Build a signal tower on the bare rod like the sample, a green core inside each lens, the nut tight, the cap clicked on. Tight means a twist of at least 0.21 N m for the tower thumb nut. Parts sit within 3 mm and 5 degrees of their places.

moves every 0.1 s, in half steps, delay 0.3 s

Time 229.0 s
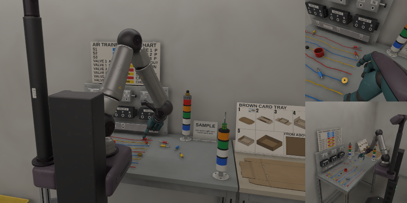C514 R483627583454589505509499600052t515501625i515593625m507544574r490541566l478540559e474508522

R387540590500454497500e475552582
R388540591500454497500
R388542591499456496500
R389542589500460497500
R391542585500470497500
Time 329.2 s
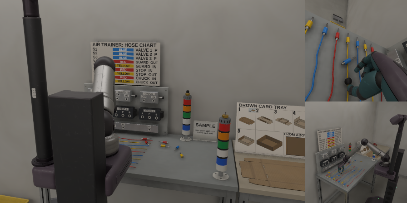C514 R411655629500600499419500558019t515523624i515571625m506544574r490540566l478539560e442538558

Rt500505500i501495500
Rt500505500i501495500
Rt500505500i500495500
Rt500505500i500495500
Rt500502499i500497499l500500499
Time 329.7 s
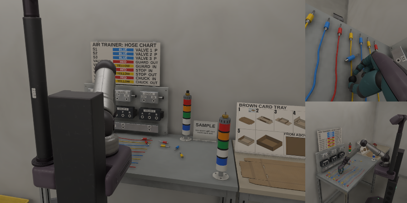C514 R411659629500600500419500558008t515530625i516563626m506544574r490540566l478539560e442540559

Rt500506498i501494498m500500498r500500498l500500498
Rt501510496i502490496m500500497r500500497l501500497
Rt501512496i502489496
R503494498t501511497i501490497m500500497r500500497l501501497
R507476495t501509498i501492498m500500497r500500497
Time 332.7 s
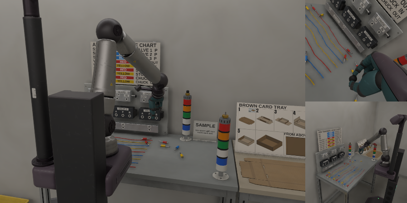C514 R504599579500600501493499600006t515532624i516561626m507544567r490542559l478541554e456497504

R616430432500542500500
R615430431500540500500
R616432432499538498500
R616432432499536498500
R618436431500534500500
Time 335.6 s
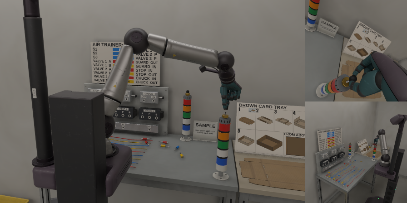C514 R580576536500600500555500584006t515532624i516561626m507544567r490542559l478541554e481506510

R497512495
R498510497
R498510497
R498512497
R498514497
R499514498
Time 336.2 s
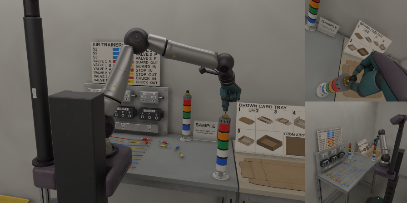C514 R580579536500600500555500584006t515532624i516561626m507544567r490542559l478541554e481506510

R499510498
hold
hold
hold
R497500500t501507498i501492497m500500501r500500501
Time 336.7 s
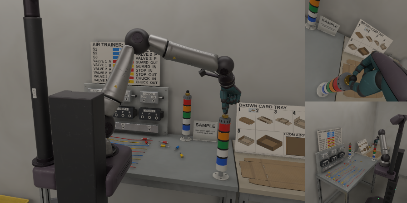C514 R580581536500600500555500584006t515532624i516561626m507544567r490542559l478541554e482506511

R497502500t502513496i502486495
R497504500t502521493i503479492m500500499r499500499l500500499
Rm500500497r499501498l500501498
R498504497t502518494i503483493r500501497
R498508497t501512497i502489496m500500497l500501498
R498512497t501510497i502490497m500501498r500501498
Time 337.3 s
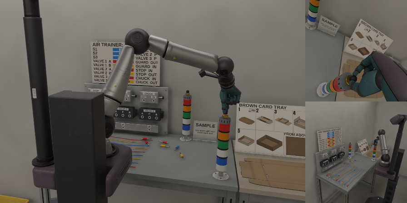C514 R580581536500600500555500584004t515532624i516559625m507544567r490542559l478541554e482506511

R499516498t501513496i502489496
R499520498t501515495i502486495
R499522498t502516495i503484494
R500520497t502518494i503482493
R502516496t502520493i503481492
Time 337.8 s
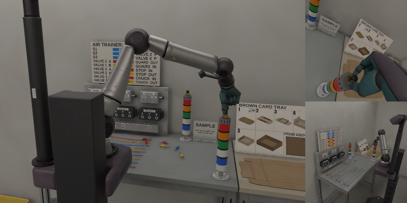C514 R579582536501600500555499584004t515533624i516559625m507545563r490543556l478542551e482507511

Rt501520493
hold
Ri503483493
hold
R503510493t500517494i502485494
R503504493t500513496i502489496
R503498493t499511497i501492498
R503494493t499508498i501494498
R501492494t498503500i500499500
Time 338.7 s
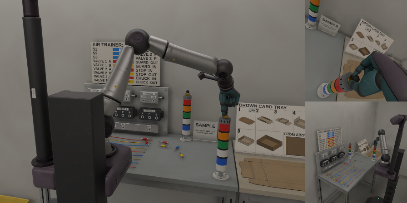C514 R579584536501600500555499584003t516533624i516557624m507545563r490543556l478542551e483507511

Rm500499502r500499502l501499501
Rt498503499m500499503r500499503l501499502
Ri500497499m500499504r500499503l501499503
hold
hold
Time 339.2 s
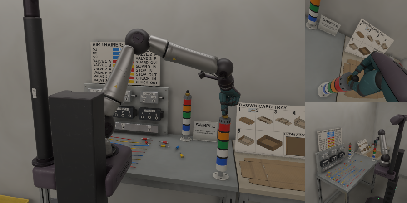C514 R579583536500600500555500584005t516532625i516559625m507544565r490542558l479541553e482507511

hold
R499496496
R498494497
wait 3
R500494497500496500500i500497499m500500501r500500501
R500494497500492500500t500501500i500499500r500500501
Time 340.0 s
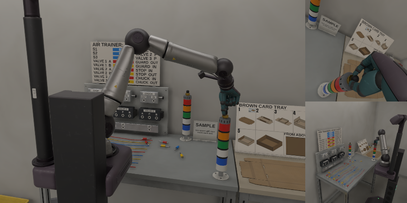C514 R579583536500600500555500584005t515532624i516559625m507544567r490542560l479541554e482506511

R500494497500490500500t500499500i500501500m500500499r500500499
R500492497t500497500i500503500m500500499r500500499
R498480497t500495500i500505500
R496464498t499483500i499519500m500500502r500500502l500500502
R490438497500498500500t499473500i499528500r500500503e483492497
R487418495t499466500i499535500m499500502e477488495
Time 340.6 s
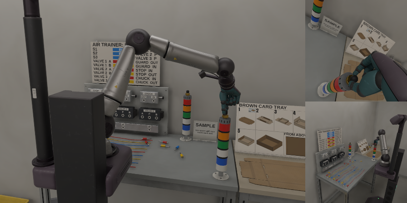C514 R579582536500600500551500586008t516530625i516562625m507544567r490542559l479541554e483507510

R476406490t500474499i500526499m499500505r500500502l500500502
R468406486t501483498i501515498m499500505r500500502
R464422484i501506498l500500502
R465444485t500497499m500500502r500500502
R475468488r500499501l500499501
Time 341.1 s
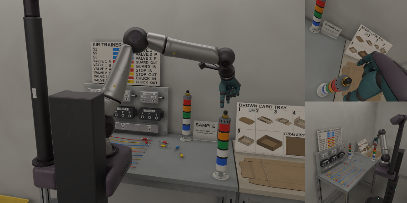C514 R577569535500600500550500586065t515492624i515601625m506544571r490542563l478541557e478504508

Rr500499501
Rr500499501
Rl501499501
hold
hold
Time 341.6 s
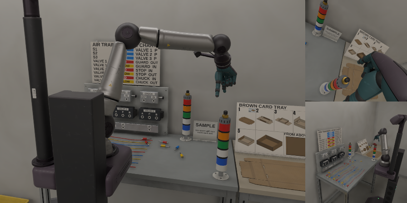C514 R572560533500600500550500586070t515488623i515603625m506544574r490541565l478540559e473501505

hold
hold
hold
hold
hold
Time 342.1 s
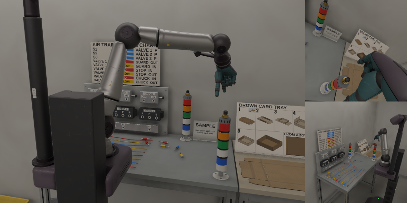C514 R572560533500600500550500586070t515488623i515603625m506544574r490541566l479539560e474501505

hold
hold
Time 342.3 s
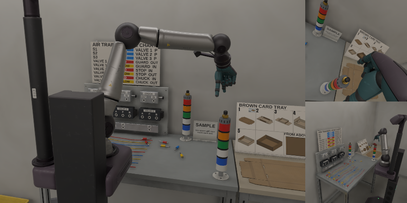C514 R572560533500600500550500586070t515488623i515603625m506544574r490541566l479539560e474501505

hold
hold
hold
hold
hold
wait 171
done
